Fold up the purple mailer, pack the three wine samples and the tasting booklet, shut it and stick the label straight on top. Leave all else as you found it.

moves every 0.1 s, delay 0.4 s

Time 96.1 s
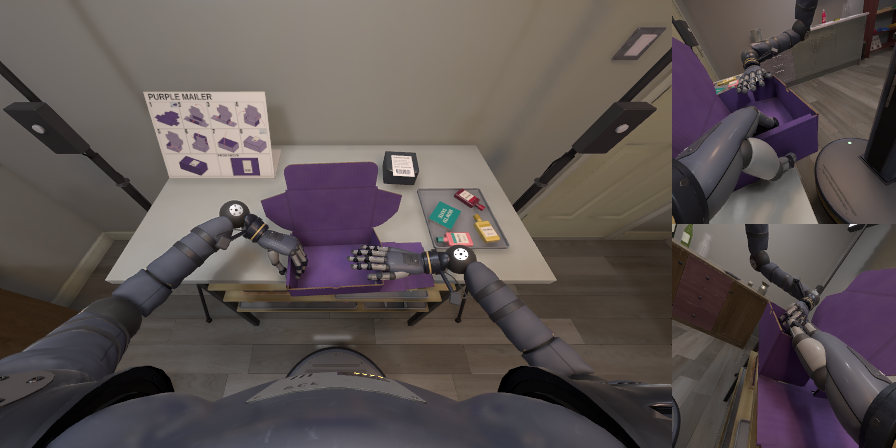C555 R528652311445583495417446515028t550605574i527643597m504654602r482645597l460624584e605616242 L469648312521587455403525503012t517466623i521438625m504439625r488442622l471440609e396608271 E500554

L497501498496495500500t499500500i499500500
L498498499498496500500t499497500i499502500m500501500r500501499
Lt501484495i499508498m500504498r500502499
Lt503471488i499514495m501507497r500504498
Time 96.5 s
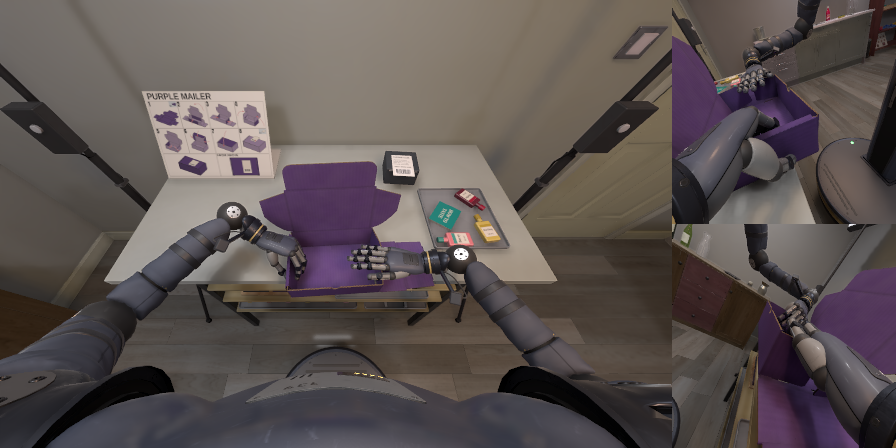C555 R528652310445583495417446515028t551605574i527643597m504654602r482645597l460624584e605616241 L468647311522587456403524500014t516467624i522438625m504439625r488442622l471441609e395608269 E500554

Rt500499501 L500500500499499499500t504464482i499517493m501509496r500506497
Lr500504498
L500499501t504467483i500515493m500506497r500503499l500501500
Li500516493m500507497l500502500
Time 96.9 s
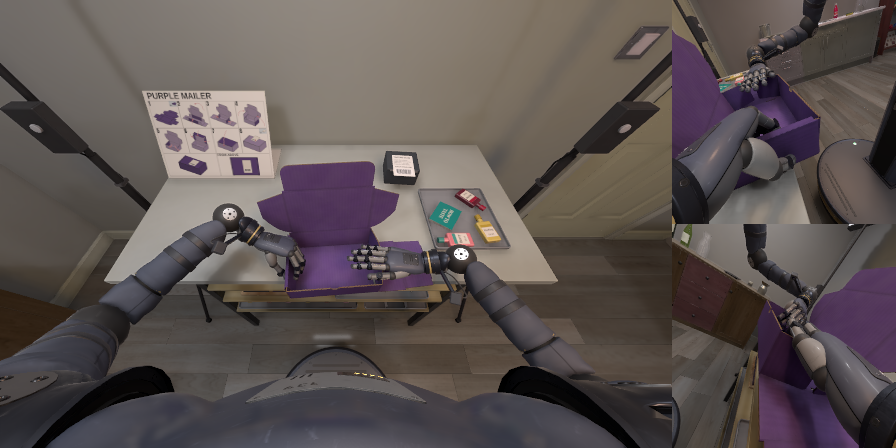C555 R528652310445583495417446515028t550606574i527643597m504654602r482645597l460624584e605616241 L468647310523587456403524496010t515466624i521441625m504441624r488443622l472441609e393608266 E500554

hold
Lm500507498
Lr501503499
hold
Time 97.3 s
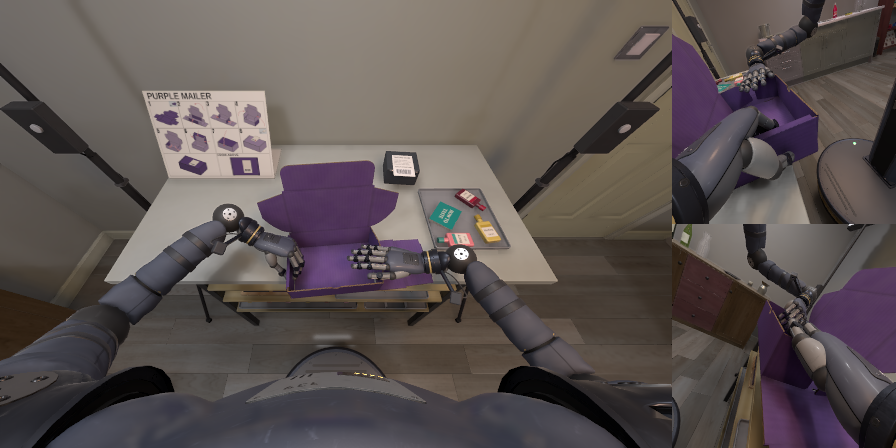C555 R528652310445583495417446515028t549605574i527643597m504654602r482645597l460624584e605616241 L468647310523587456403524497004t516462623i520443624m504445623r487446620l472442609e393608266 E500554

hold
R500502497501502500500t501500501 L501500502499500499500
R500502495501503500500 L501500504499502499500
R500502493500505500500 L501500505499503500500
R500501493500506500500t502499500 L501500506499504500500
R500501494501505500500 L501500506499504499500
R499502495501504500500e504497491 L501500504498504499500
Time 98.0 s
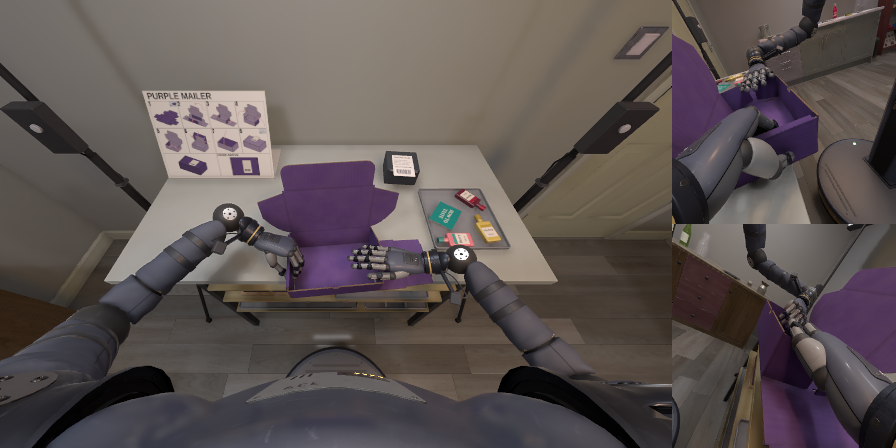C555 R528652310445583495417446516028t549605574i527643597m504654602r482645597l460624584e606616240 L468647310523587456403524497003t515463623i519443624m504445624r488447621l472444609e393608267 E500554

Rt501500500e503497495 L500503502497502500500
Rt500500501 L499505500496501500500
L499508499495500500500
Rt501499501 L499510499494500500500
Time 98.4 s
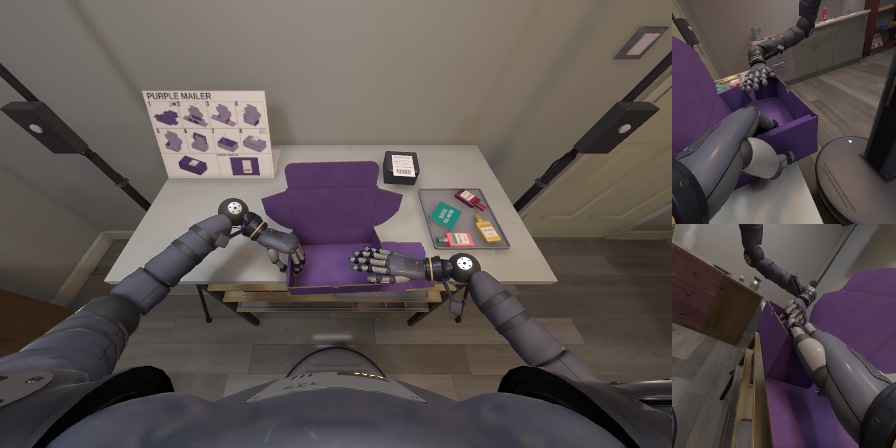C555 R528652308445583499419446522028t550606574i527643597m504654602r482645597l460624584e607615235 L468647312520587455403524504003t515462623i519443624m504445624r488447621l472444609e396608271 E500554

Rt503498500 L498513498493500501500
L498515498491500501500
Rt505498500 L498515498
Rt505499500
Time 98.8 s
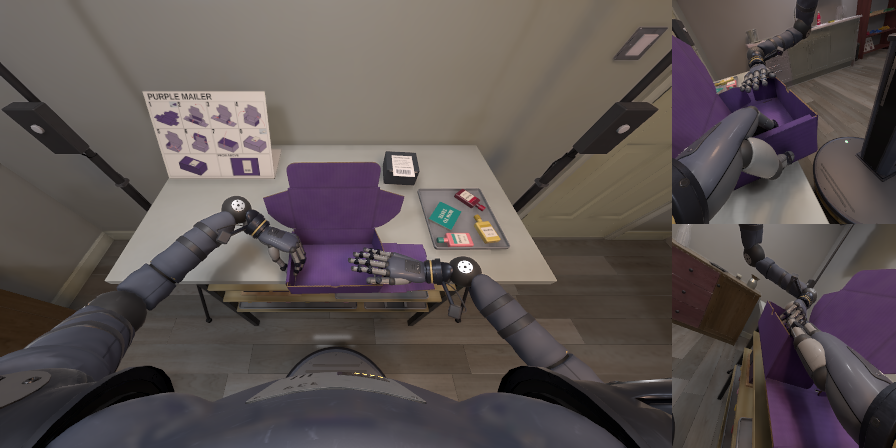C555 R528652307445583501419446523028t550606575i527643597m504654602r482645597l460624584e607615235 L468647314519586453403525506003t515462623i519443624m504445624r488447620l472444609e398608274 E500554

Rt504499500
Rt502499500
hold
Rt502499501
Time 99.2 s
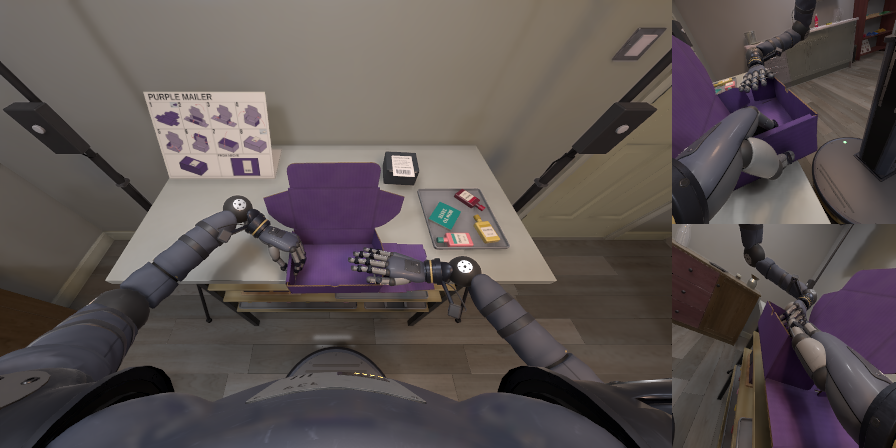C555 R528652308445583501419446523028t549605574i527643597m504654602r482645597l460624584e607615235 L468648314519586452404525508003t516462623i519443624m504445624r488447620l472444609e398608275 E500554

Rt502499501 L498515497t503472486i501515494m501506497r500502499
Rt501500501 L498516497t501488496i501506498m500502499r500501500
Rt501499501 L499518497490499501500t500501500i499500500m500499500r500499500
L499519496t500502500i499498500m500498500r500498500l500498500
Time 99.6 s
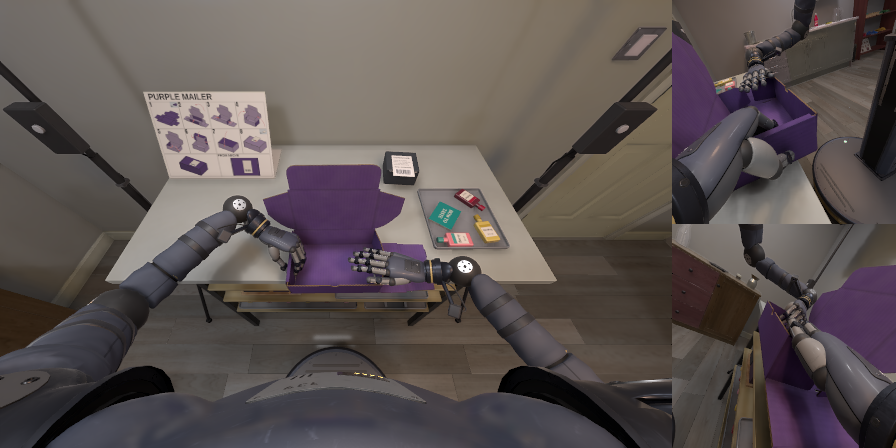C555 R528652308445583500419446523028t549606574i527643597m504654602r482645597l460624584e607615235 L468647314518586453404525508003t516462623i519442624m504445624r488447620l471444609e398608275 E500554

L499520496489499502500t499503500i499497500m500497500r500496500l500496500
L498520496
Li500499500
Lt499499499i500502500
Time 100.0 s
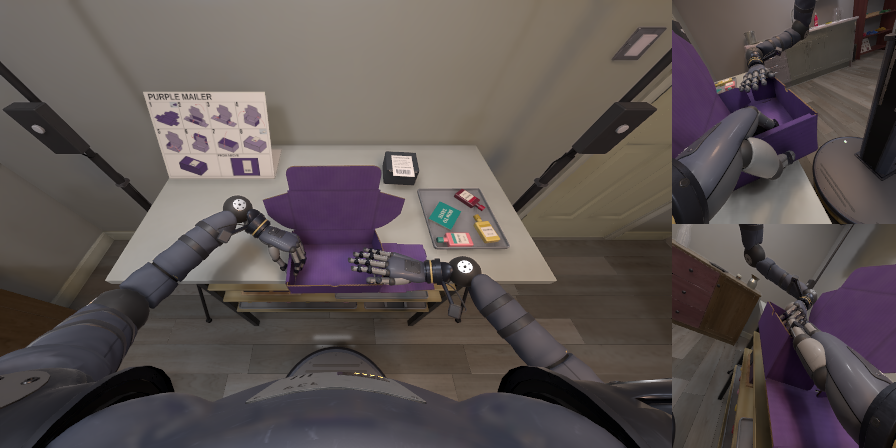C555 R528652308445583500419446523028t550606574i527643597m504654602r482645597l460624584e607615235 L468648314519586453404525508005t517463623i520442624m504444624r488447621l472444609e399608275 E500554

Rt503499500
R500501501 Lt499503499i500499500m500495500r500495500l501495500
R502492501 L497515496489498502500t498513501i501488501m500486501r500487501l501487501
R505480500500501499500 L497512496491496502500t498525501i501478501m500482501r500481501l501481501
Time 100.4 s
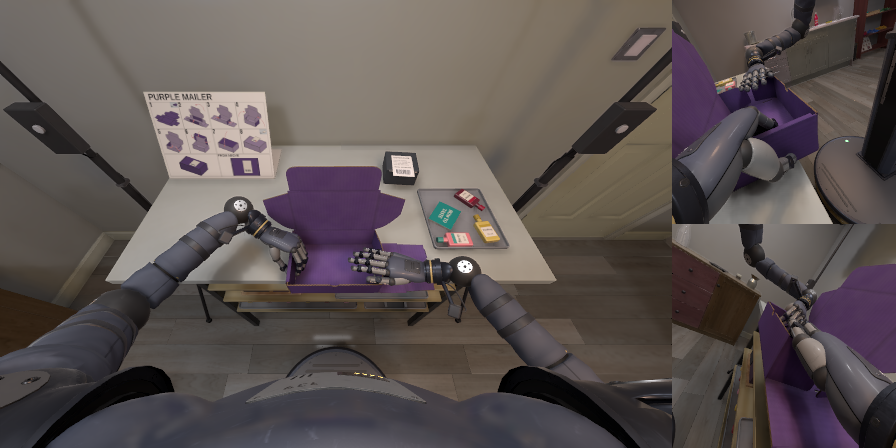C555 R528652308445583500419446523028t548606574i527643597m504654602r482645597l460624584e607615236 L469648314519587454404525508011t517467623i519439624m504442624r488443621l471440609e399608275 E500554

R518477496500502497500t504499500 L497508496493496502500t499529501i501473501m500480501r500477501l500477500e501505494
R534483491500504494500t505499500 L497504496495496502500t500522500i501478500m500478500r500476500l501481498
R545489487499505493500t503500500 L498499497497496502500t500511500i501487500r500484500l503488498
R550492485499505492500t502500500 L500493498500495503500r500490499
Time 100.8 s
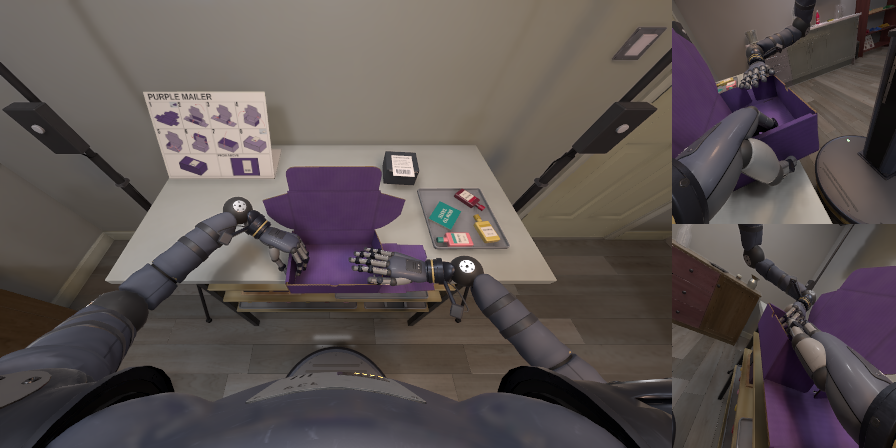C555 R528650307445583501419446523028t550605574i527643597m504654602r482645597l460624584e608614235 L469648314519587455403525507026t516474623i519434625m504433625r488434621l470431610e398608274 E500554

R551493484499505491500 L501481498505496505500l501497499
R549494485499505491500t501499500 L503469497509497508500l500497499
R533496490499503494500t501499500 L504462497512498511500
R514499496t501500500 L506460497514498512500
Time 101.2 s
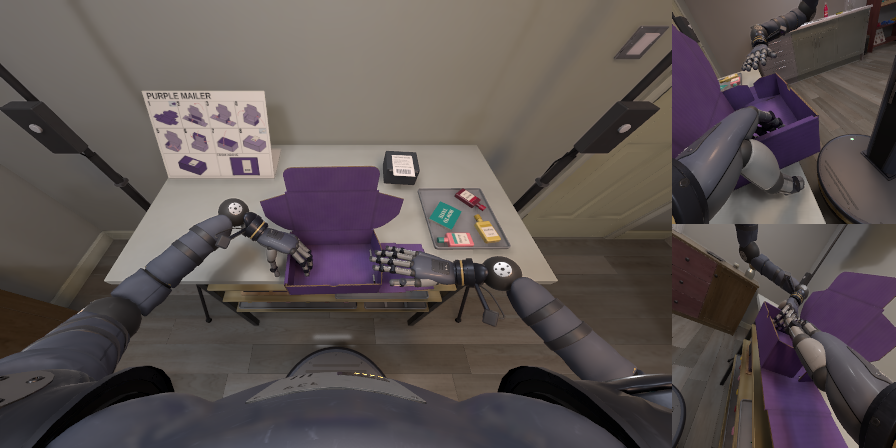C555 R544643302452588503416454529029t555604574i527643597m504654602r482645597l460624584e619603227 L468647313519588457403522502076t515499624i520408626m504409625r488409622l472408608e396608270 E500554

L514467500514499509500
Rt499500500 L524476504513499506500
L536489507511499503500
L543502509509500500500
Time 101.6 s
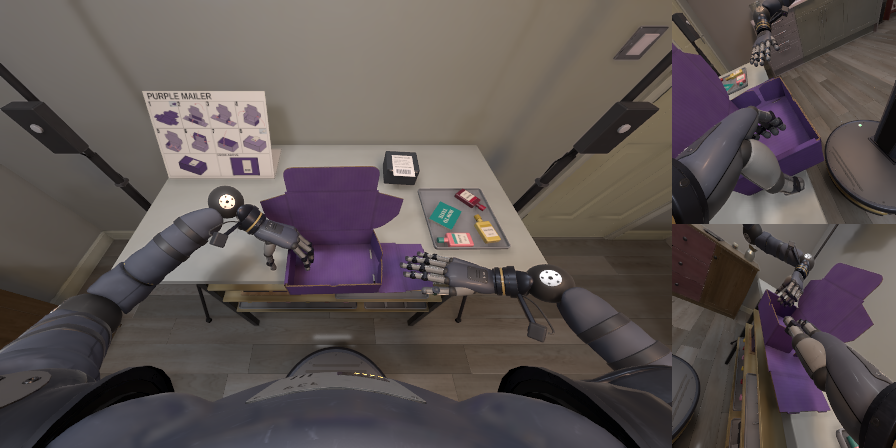C555 R561640297462592505414462534030t556604574i527643597m504654602r482645597l460624584e627589218 L469634312509596472400509500077t515500624i521407626m504407625r488406621l472406607e391603270 E500554

L537519508506500499500
L525533507504500499500
L513545505
L506550504
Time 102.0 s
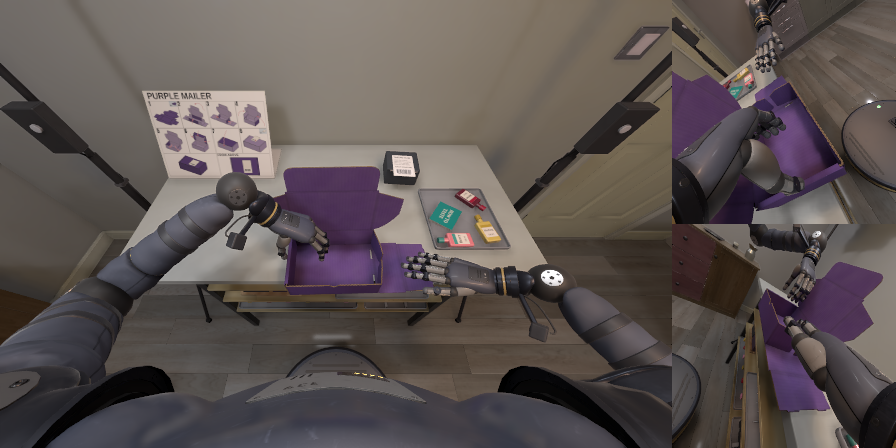C555 R562640297462592505414463534030t555604574i527643597m504654602r482645597l460624584e627588217 L481626315501599490400501499078t515500624i521407626m504407625r488406621l472405607e394601277 E500554

L503542502
L501528501
L500519500
L500515500
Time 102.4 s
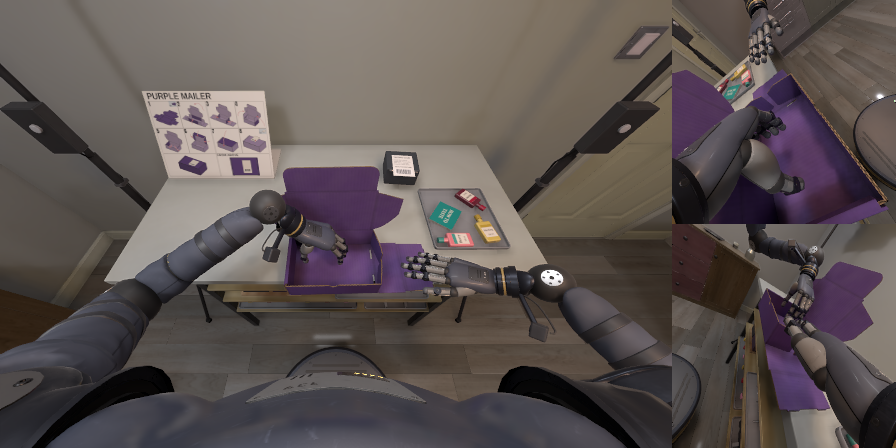C555 R562640297462592505414463534030t555604574i527643597m504654602r482645597l460624584e627588217 L491641318502600494400502499077t515500624i521407626m504407625r488406621l472405607e403607279 E500554

L499512499m500499501
L498512500t500498501m500497501
L498512500t500497501
hold
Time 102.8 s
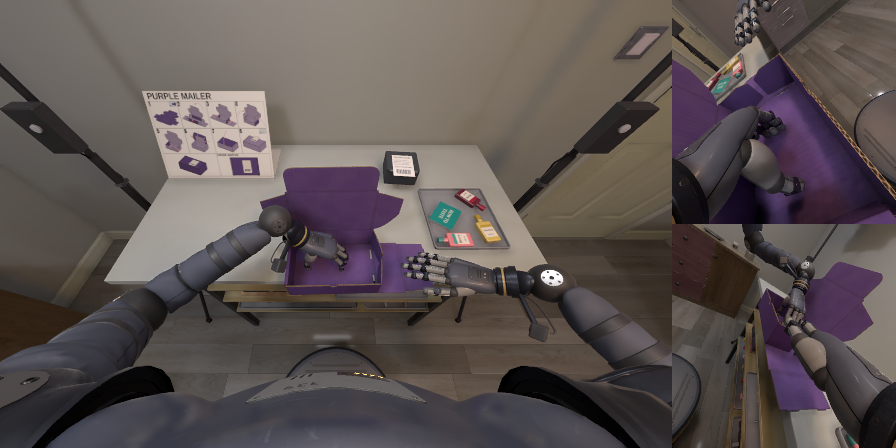C555 R562641297462592505414463534030t555604574i527643597m504654602r482645597l460624584e627589218 L492652319502600495400502499078t515501624i521407626m504408625r488406621l472405607e405611276 E500554

R500501502 Lt500496501m500495502
R500507513501495496500 Lt500495501
R500515526501489491500 Lm500494502
R500519535502486488500 Lt500495501m500493501
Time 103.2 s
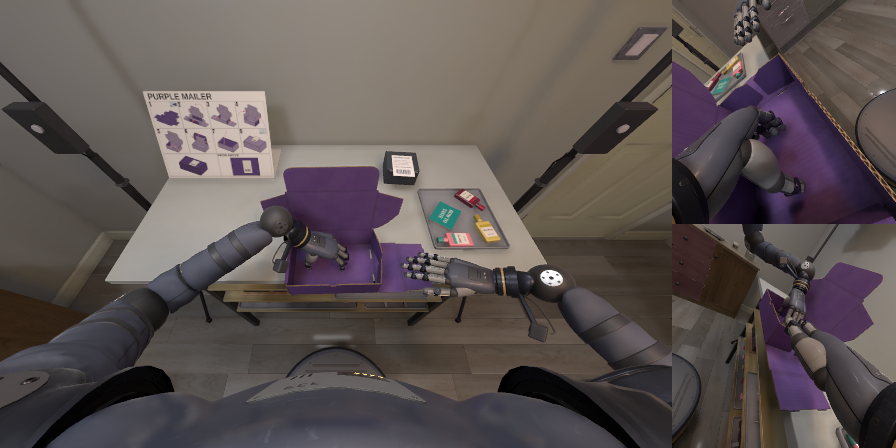C555 R562641297462592505414463534030t555604574i527643597m504654602r482645597l460624584e627589218 L492652319502600496400502499079t515502624i521407626m504410624r488406621l472405607e405611276 E500554

R500519536502486487500 Lt500495501
R497517533502487489500 Lt499494501m500492501
R492515528501488491500 Lt499494500
R481511519501491495500 Lm500492501
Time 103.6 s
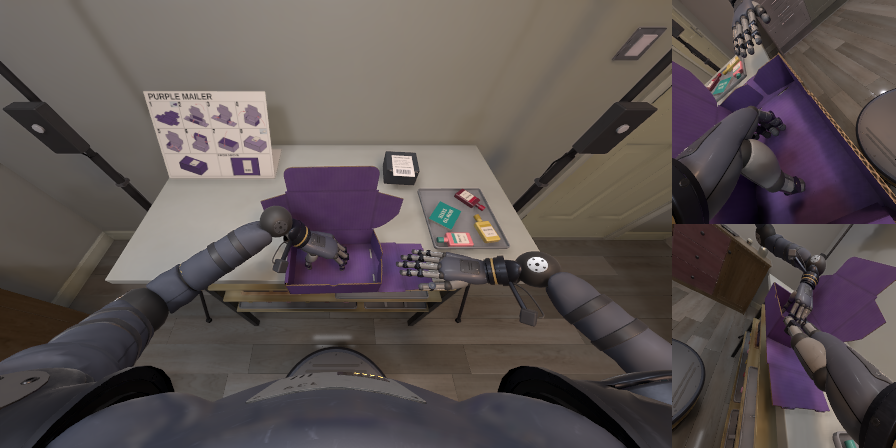C555 R562645304470595502408470524030t555604574i527643597m504654602r482645597l460624584e627590227 L492652320502600496400502499078t515502624i521407626m504409625r488406621l472405607e405611276 E500554

R471507511501495499500 Lt499494500m500491501
R466505505501497502500
R465505503500497503500
R464505503500497503500 Lt499493501m499491501
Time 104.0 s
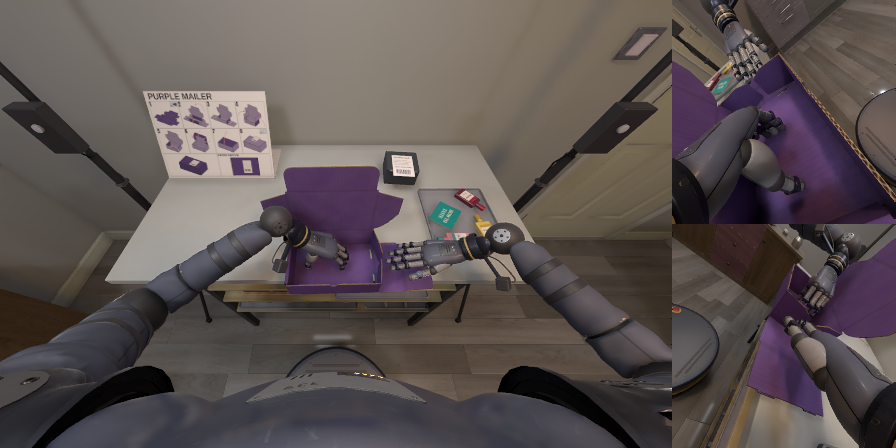C555 R560652316484599500401484505030t555604574i527643597m504654602r482645597l460624584e622599245 L492652320502600496400502499078t515501624i521407626m504409625r488406621l472405607e405611276 E500554

R465505504500498503500
R477503503500499503500 Lm499490501
R491501502
Rl500499500
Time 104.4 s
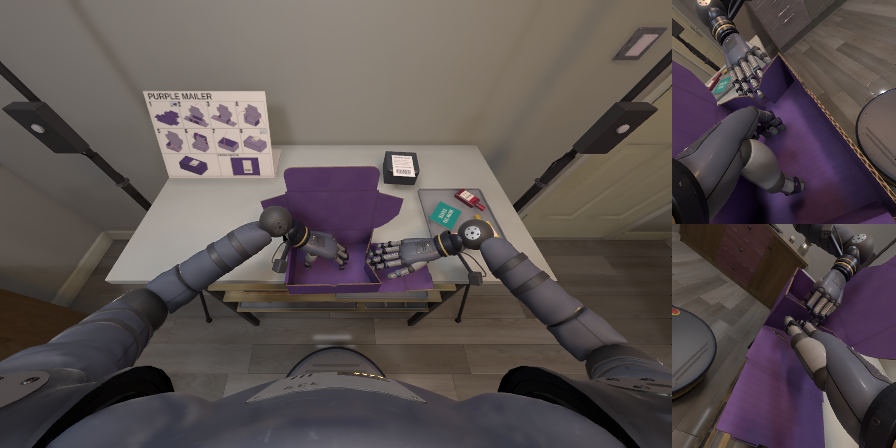C555 R545654318482598500402482499030t555604574i527643597m504654602r482645597l460624584e615606252 L492652320502600496400502499078t515501624i521407626m504408625r488406621l472405607e405611276 E500554

R501500501
R502484500500501501500
R503465498499503502500l499501498
R511463491499507504500
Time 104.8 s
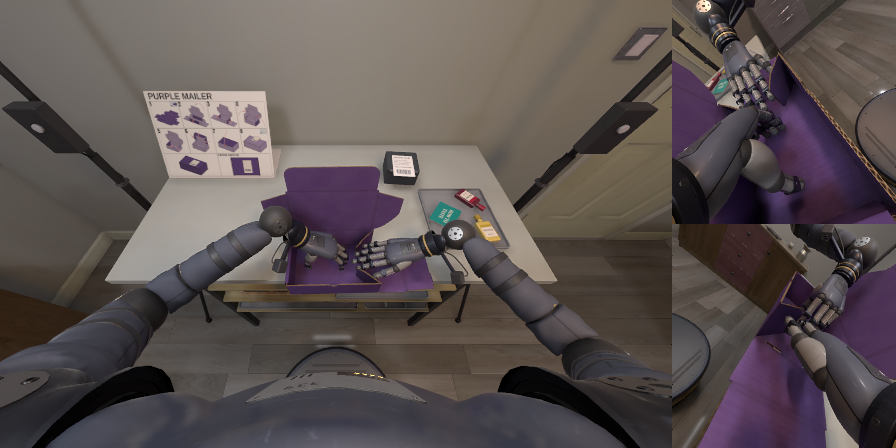C555 R537655318479598500402479498030t555604574i527643597m504654602r482645597l460624585e610610255 L492652320502600496400502499078t515500624i521407626m504407625r488406621l472405607e405611276 E500554

R523476482498510505500 Lm500494501
R533488475497513506500 L499513499m500495501
R539495471496514506500
R539499471496514505500e528457452 Lm500496501
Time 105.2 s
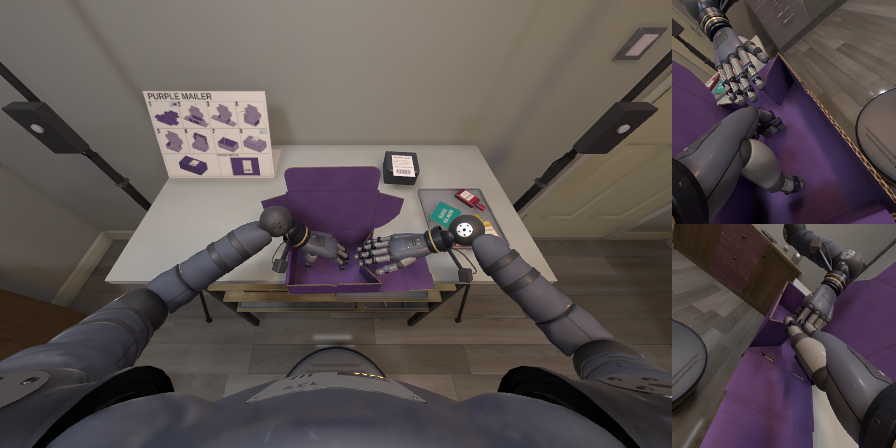C555 R538645317477597500403477501030t555604574i527643597m504654602r482645597l461621588e613608254 L492651319502600496400502499079t515499624i521407626m504404625r488406621l472405607e405611276 E500554

R536500474497513505500e520460456
R528500480498510504500e507477461
R516501490498506502500e499493477 Lm500497501
R505501499499502500500
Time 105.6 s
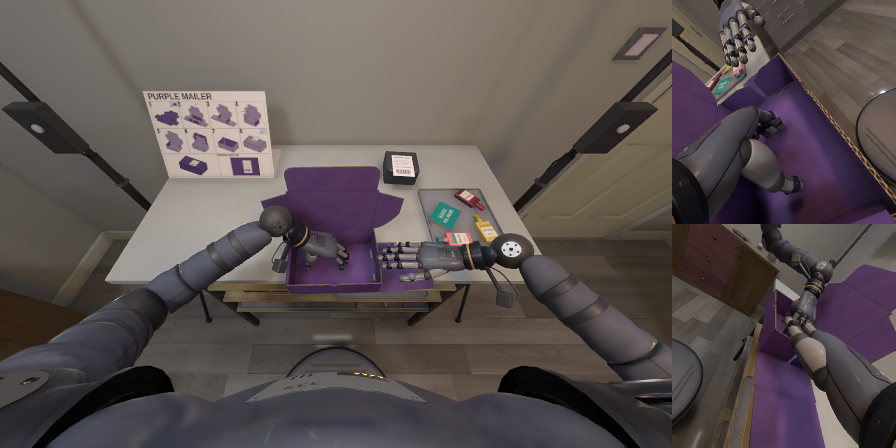C555 R552640306469595502407469521030t555604574i527643597m504654602r482645597l460621588e624596237 L492651320502600496400502499079t515500624i521407626m504405625r488406621l472405607e405611276 E500554

hold
Lm501498501
R500505496499503499500
R499513482500510498500
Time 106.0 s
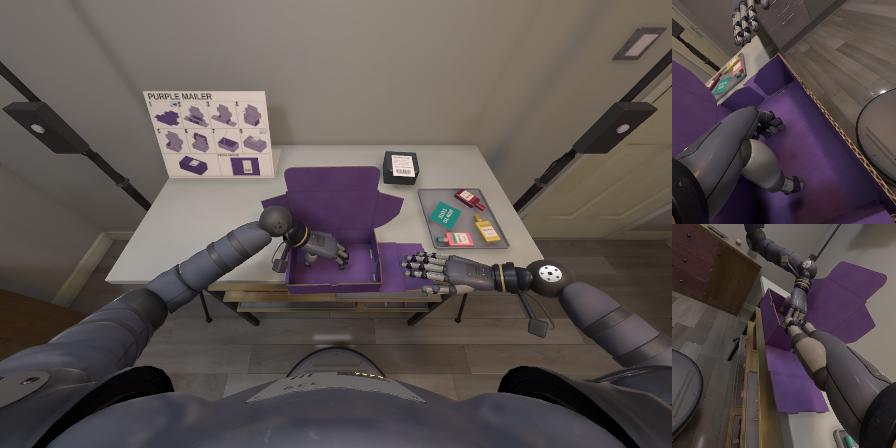C555 R561640298465593504412465533030t555604574i527643597m504654602r482645597l460621588e629586221 L492652320502600496400502499079t515500624i521407626m504405625r488406621l472405607e405611276 E500554

R498520470500516497500 Lm500499501
R498522466501519496500
R498522467501519495500 Lt498493501
R497523468500519495500
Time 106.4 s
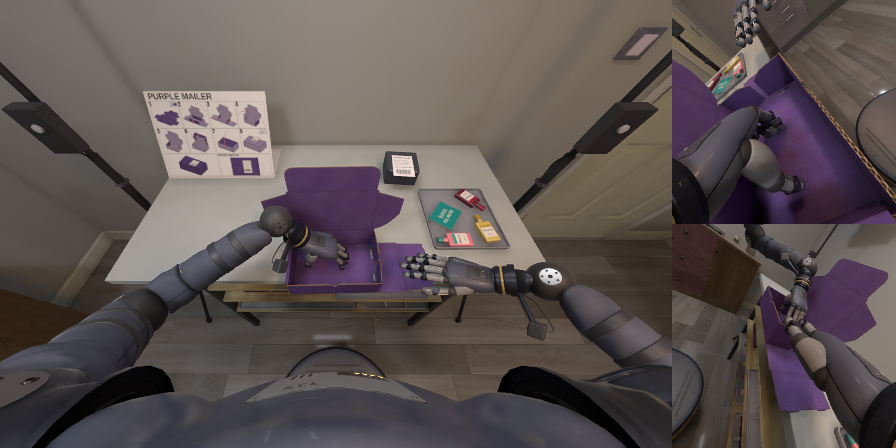C555 R561641297466594505413467536030t555604574i527643597m504654602r482645597l460621588e629585220 L492652319502600496400502499079t515500624i521407626m504405625r488406621l472405607e405611276 E500554

R495524470500518496500 Lm500499501
R494526474501517497500 Lt499495501i500499500
R493531481503516498500 Lt500494500i500501500m500501500
R492539492504512501500 Lt500490500i500504500m500502500
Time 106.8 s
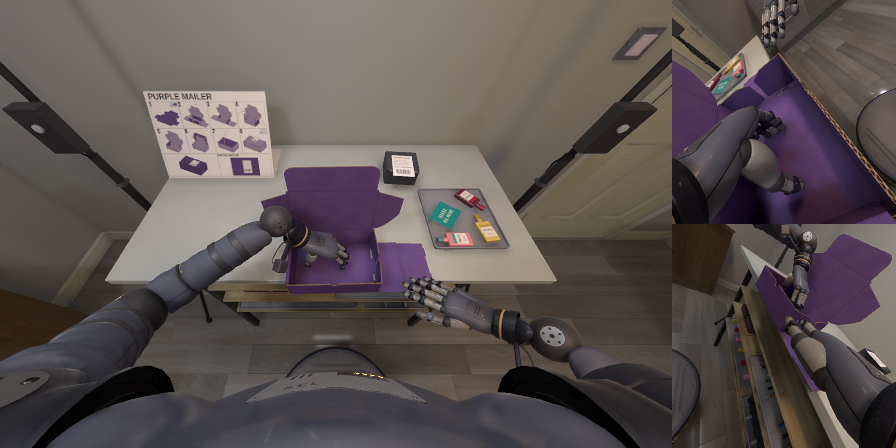C555 R561650282474596514424471559030t555604574i527643597m504654602r482645597l460621588e622582199 L492652320502600496400502499079t515500624i521407626m504405625r488406621l472405607e405611276 E500554

R491544502505509503500e469532494 Lt501485500i500506500m500504500
R491542514505507503500e455543494 Lt501486501i500505500
R489530524505505503500 Lt500489501i500501500
R490511531503502502500 Lt500492501i500498500m500503501
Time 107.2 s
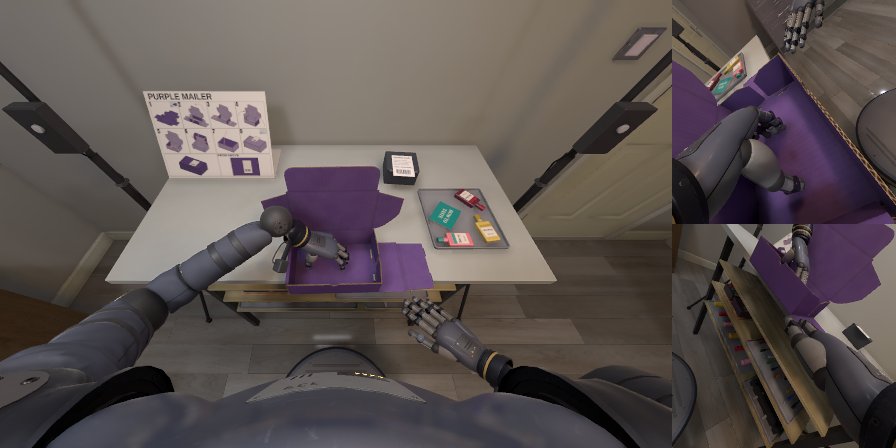C555 R558662272482596523440471575030t555604574i527643597m504654602r482645597l460621588e609583182 L492652320502600496400502499079t515500624i521407626m504405625r488406621l472405607e405611276 E500554

R493494532 Lt500494501
R497481521 Lt500496501i500497500m501503501
R500475508
R501474504500496501500 Lt500495501i500498500m500501501
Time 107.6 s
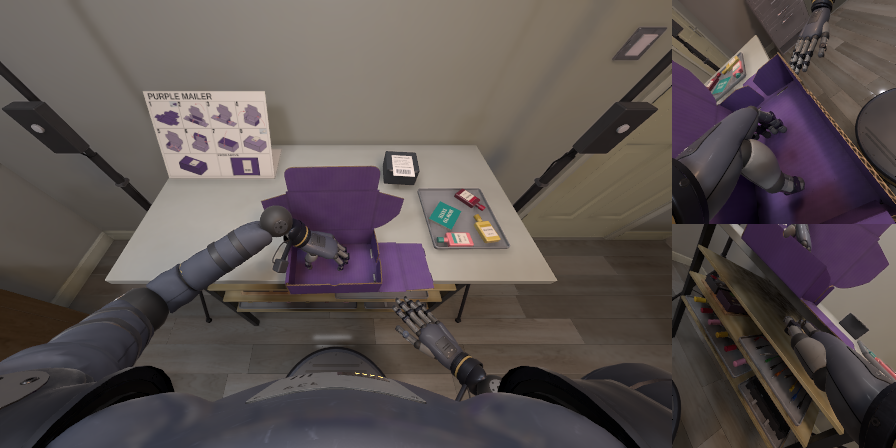C555 R554677279480593532449463578030t555604574i527643597m504654602r482645597l460621588e594598181 L492652320502600496400502499076t515500624i521412626m503405625r488406621l472405607e406611277 E500554

R504476509501492501500m500499500 Lt500496501
R509481515501487501500m499500500
R511484520501483502500m499501498 Lt500494501i500501500
R508486520502481502500m499502497 Lt500491501i500502500m501502501
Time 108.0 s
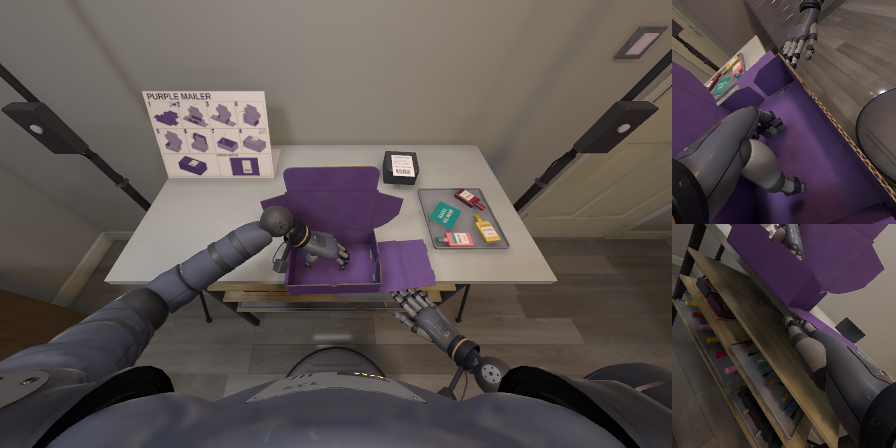C555 R553669286479593531449463577029t555604574i527643597m505652604r482645597l460621588e600599187 L492652319502600496400502499079t515502624i521409626m504407625r488406621l472405607e405611276 E500554

R502487517502481502500m500501498 Lt500489501i500503500
R497490515501481501500i498505495
R494492514500480501500i498506494 Lt500491501i500501500
R493493514499480501500i499506493l500503497 Lt500493500i500499500
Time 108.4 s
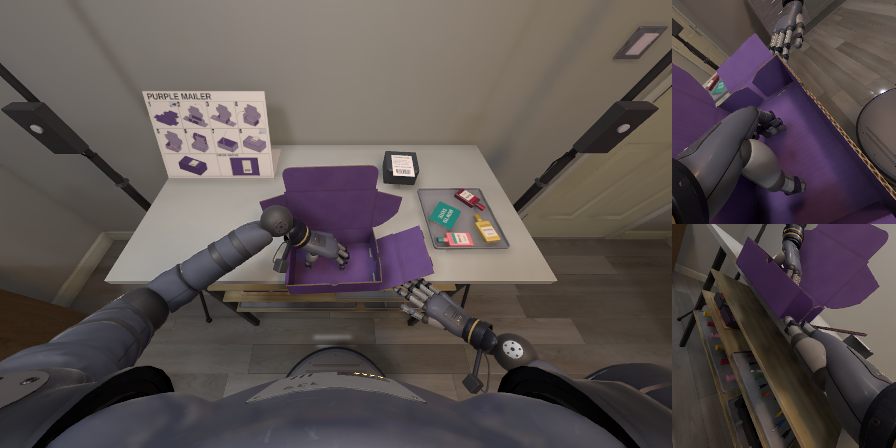C555 R556662291472592527434461564027t555604574i528639601m504652603r482645597l460621587e612595196 L492652320501600496400501499079t516502624i521409626m503407624r488406621l472405607e405611276 E500554

R492493514499481501500i499506493 Lt500494501i500498500
R492494512500484500500i500505494 Lt500495501m501501501
R496497508501489501500 Lt500495501i500498500
R505504499501500502500i501500500m502502498 Lt500496500
